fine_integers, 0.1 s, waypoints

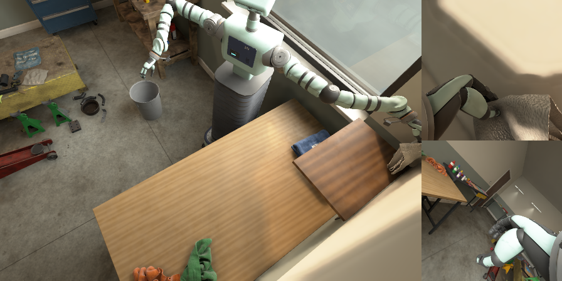R 449 -421 291, 34 -1 -94, 94 -2 34, 46, tips 12 10 105, 18 69 105, 3 69 105. L 85 976 507, 28 71 -64, -23 -60 -77, 3, tips 7 -26 105, 18 -39 104, 5 -45 108. Base. Camera 1033 508 1342, -39 -28 -88, -62 78 3
44873,-42050,29072,20514,20100,3558,4620,1239,994,10472,1759,6892,10531,315,6856,10507,8532,97565,50677,-22362,4206,-1998,339,680,-2589,10456,1795,-3907,10445,496,-4470,10800,0,0,0

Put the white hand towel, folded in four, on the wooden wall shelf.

44978,-42156,28989,20522,20096,3551,4641,1247,1005,10473,1798,6836,10535,308,6975,10485,8339,97176,50199,-22358,4224,-1946,0,1639,-5634,9188,1508,-2209,9524,409,-2980,9961,36,-54,-2
